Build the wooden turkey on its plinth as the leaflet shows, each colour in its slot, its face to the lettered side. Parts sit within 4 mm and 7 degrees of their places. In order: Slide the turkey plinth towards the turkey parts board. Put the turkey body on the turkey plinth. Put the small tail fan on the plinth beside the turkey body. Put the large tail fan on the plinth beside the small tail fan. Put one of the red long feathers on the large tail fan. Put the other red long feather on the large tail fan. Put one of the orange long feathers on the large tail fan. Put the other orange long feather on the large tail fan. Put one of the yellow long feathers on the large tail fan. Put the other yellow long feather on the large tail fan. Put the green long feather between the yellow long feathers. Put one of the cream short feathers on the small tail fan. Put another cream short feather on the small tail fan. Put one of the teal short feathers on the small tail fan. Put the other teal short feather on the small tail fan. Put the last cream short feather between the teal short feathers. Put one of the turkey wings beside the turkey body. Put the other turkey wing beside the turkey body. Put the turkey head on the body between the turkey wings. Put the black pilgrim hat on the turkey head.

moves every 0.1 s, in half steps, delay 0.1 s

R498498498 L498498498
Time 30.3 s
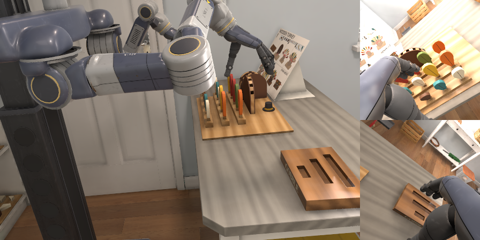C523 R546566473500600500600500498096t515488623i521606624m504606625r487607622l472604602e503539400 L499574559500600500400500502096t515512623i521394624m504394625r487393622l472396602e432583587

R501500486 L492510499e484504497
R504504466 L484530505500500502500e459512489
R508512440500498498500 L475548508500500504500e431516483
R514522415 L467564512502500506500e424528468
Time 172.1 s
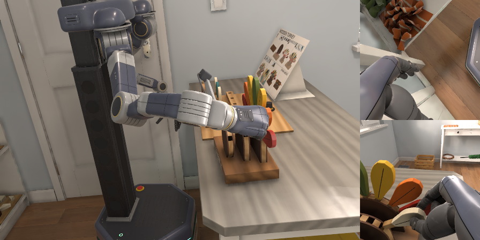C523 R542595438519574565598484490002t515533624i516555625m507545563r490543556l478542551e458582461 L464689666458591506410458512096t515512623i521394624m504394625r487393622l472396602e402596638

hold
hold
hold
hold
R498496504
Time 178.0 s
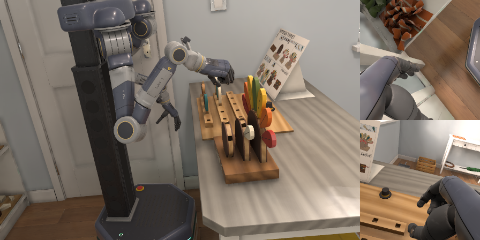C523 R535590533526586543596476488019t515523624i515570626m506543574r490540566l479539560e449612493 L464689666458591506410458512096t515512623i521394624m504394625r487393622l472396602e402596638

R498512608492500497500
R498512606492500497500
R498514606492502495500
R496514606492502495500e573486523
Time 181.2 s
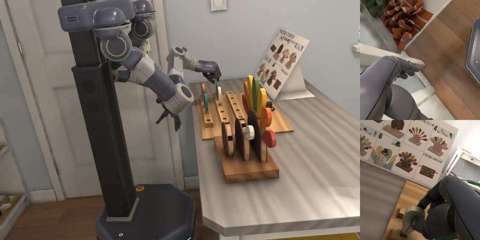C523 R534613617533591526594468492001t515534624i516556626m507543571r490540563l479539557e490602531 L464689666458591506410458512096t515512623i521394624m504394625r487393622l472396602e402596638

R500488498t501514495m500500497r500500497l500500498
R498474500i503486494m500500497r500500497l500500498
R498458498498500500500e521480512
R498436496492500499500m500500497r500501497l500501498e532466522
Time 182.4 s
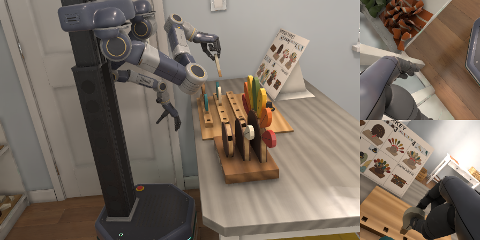C523 R535581598531595503595469500001t515534624i516555625m507545563r490542556l478541551e505585534 L464689666458591506410458512096t515512623i521394624m504394625r487393622l472396602e402596638

R497488480496498500500e471538518
R500492474494500500500e435574545
R499500464490502501500e439562536
R499498452486502499500e450544522
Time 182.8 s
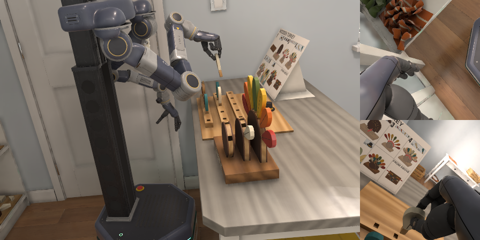C523 R535580593530595498595470502001t515534624i516556625m507545563r490543556l478541551e498593537 L464689666458591506410458512096t515512623i521394624m504394625r487393622l472396602e402596638

R503496426482500499500e446544520
R503498404476500502500e449542510
R504500396472500502500e462530495
R504502396472500502500e469526488
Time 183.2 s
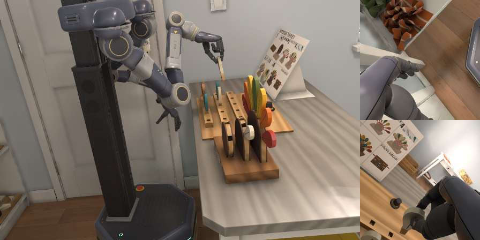C523 R536579575529594484596472506001t515534624i516556625m507545563r490543556l478541551e487602541 L464689666458591506410458512096t515512623i521394624m504394625r487393622l472396602e402596638

R504504396472502502500e471524484
R504506396472502502500e478520472
R504508396472500502500
R503512398474500502500
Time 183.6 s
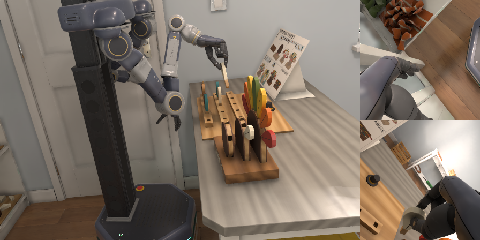C523 R537580551527590465596476511001t515534624i516556625m507545563r490543556l478541551e481608537 L464689666458591506410458512096t515512623i521394624m504394625r487393622l472396602e402596638

R503516398474500502500
R503520398476500502500
R503528402476500502500
R503534404478500500500
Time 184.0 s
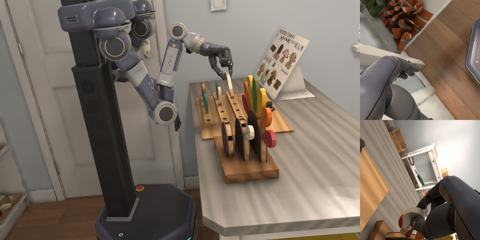C523 R538584528525582448597480516001t515534624i516556625m507545563r490543556l478541551e474613527 L464689666458591506410458512096t515512623i521394624m504394625r487393622l472396602e402596638

R503540408480500501500
R502542420484500501500
R502534442490500501500
R501524464494500500500
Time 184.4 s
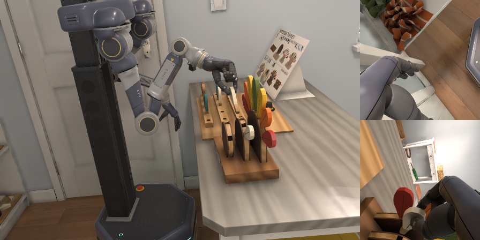C523 R538593509524575438597484518001t515534624i516556625m507545563r490543556l478541551e459618522 L464689666458591506410458512096t515512623i521394624m504394625r487393622l472396602e402596638

R499510484
hold
Rt503515495i502488496
hold
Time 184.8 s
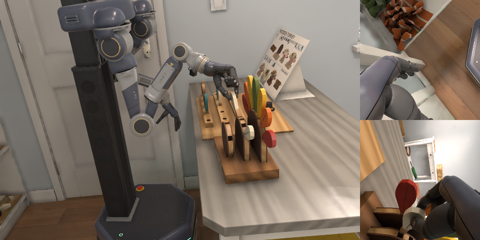C523 R539595506524573436597484518001t515534624i516556625m507545563r490543556l478541551e454619522 L464689666458591506410458512096t515512623i521394624m504394625r487393622l472396602e402596638

hold
hold
R500500498
R500502498
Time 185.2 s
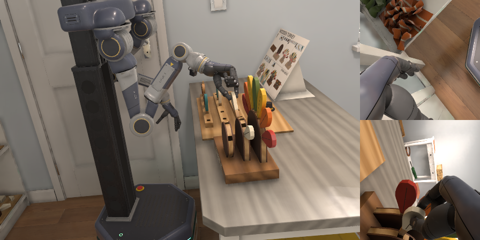C523 R539595506524573436597484518001t516534624i516556625m507545563r490543556l478541551e454619522 L464689666458591506410458512096t515512623i521394624m504394625r487393622l472396602e402596638

hold
hold
hold
R498500496498500502500
R496500494498500504500
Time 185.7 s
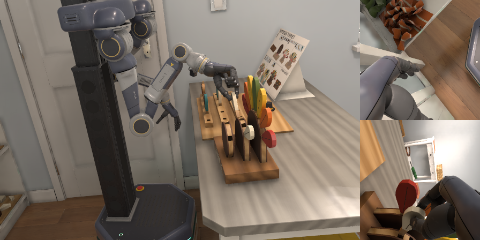C523 R539595506524573436597484518001t516534624i516556625m507545563r490543556l478541551e454619522 L464689666458591506410458512096t515512623i521394624m504394625r487393622l472396602e402596638

R497502492498500504500
R499504490
R499504490
R499504492
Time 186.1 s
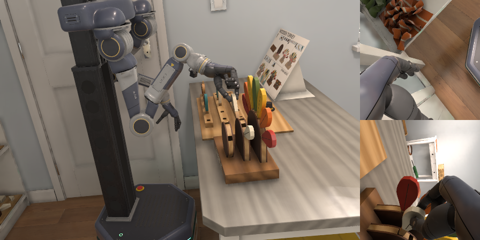C523 R539596504522573435597487519001t516534624i516556625m507545563r490543556l478541551e454619522 L464689666458591506410458512096t515512623i521394624m504394625r487393622l472396602e402596638

R499506490
R499506490
R499504492
R499504492
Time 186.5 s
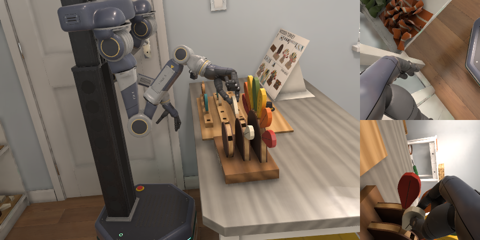C523 R539597502522573435597487519001t516534624i516556625m507545563r490543556l478541551e452619522 L464689666458591506410458512096t515512623i521394624m504394625r487393622l472396602e402596638

R499506490
R499506490
R499506492
R499506492
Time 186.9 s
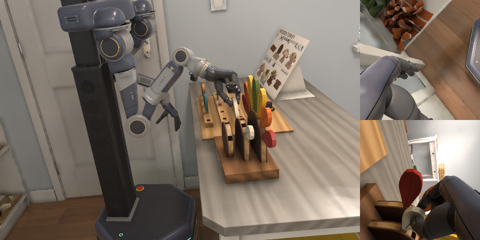C523 R539599500522573435597487519001t516534624i516556625m507545563r490543556l478541551e451619522 L464689666458591506410458512096t515512623i521394624m504394625r487393622l472396602e402596638

R501504490
R501504490
hold
hold
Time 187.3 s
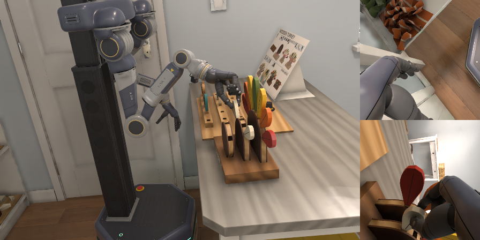C523 R539600498522573435597487519001t516534624i516556625m507545563r490543556l478541551e450619522 L464689666458591506410458512096t515512623i521394624m504394625r487393622l472396602e402596638

Rt500514495i502487495
hold
Rt500512497i502489496
R498500498t501505499i501495499
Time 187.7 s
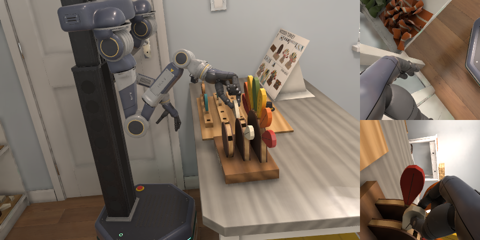C523 R539600498522573435597487519001t516535624i516556625m507545563r490543556l478541551e450619522 L464689666458591506410458512096t515512623i521394624m504394625r487393622l472396602e402596638

Rt501500500i500501500
Rt501498500i500502500
Rt500497500i499502500
R498498502t500496500i499503500
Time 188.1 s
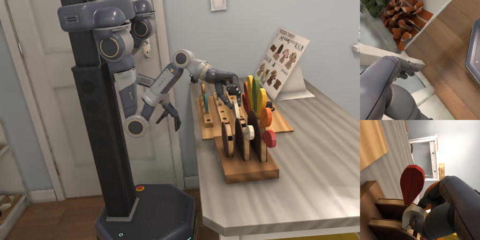C523 R539600498522573435597487519004t516533624i516559626m507545563r490543556l478541551e449619522 L464689666458591506410458512096t515512623i521394624m504394625r487393622l472396602e402596638

R497494508t499490500i499511500m500500502r500498504l500499502
R494484522t499492500m500499507r500499503l501498505
R491476535m500500505r500498507l500499504
R486472553508500499500m500500503r500500504
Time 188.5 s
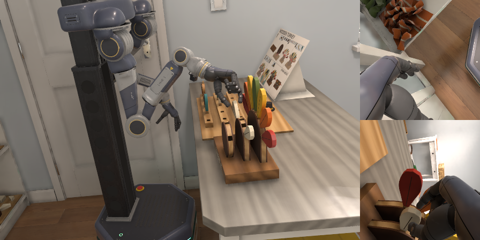C523 R538598501522573435597486519017t515524624i515569626m507544568r490542559l478540555e451619522 L464689666458591506410458512096t515512623i521394624m504394625r487393622l472396602e402596638

R483472569518500497500m500500502r500500504l500500502
R482480579526500496500m500500502r500500502
R482490587530500494500m500500502r500500502l501500502
R482500587532500494500m500500502
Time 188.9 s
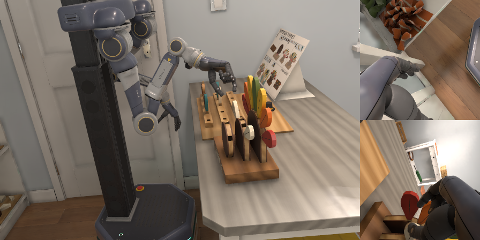C523 R535593517525581447597481516019t515523624i515570626m507544570r490541564l478540557e457618523 L464689666458591506410458512096t515512623i521394624m504394625r487393622l472396602e402596638

R482504583534500494500m500500502r500500501l500500502
R480508581534500494500m500500502r500499501l500500501
R476512578534500494500m499500502
R468516576534500494500r500499501l501499501
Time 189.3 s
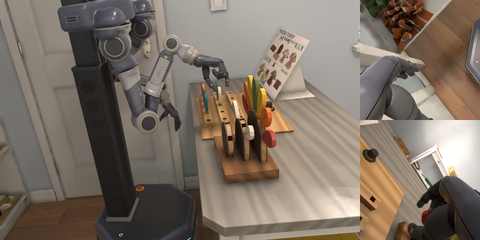C523 R531595537529590469596473510019t515523624i515570626m507544572r490541565l478540559e457618525 L464689666458591506410458512096t515512623i521394624m504394625r487393622l472396602e402596638

R460520575534498494500m500500502
R453526569532498494500m500500501
R447530560528500496500
R459530545520500497500
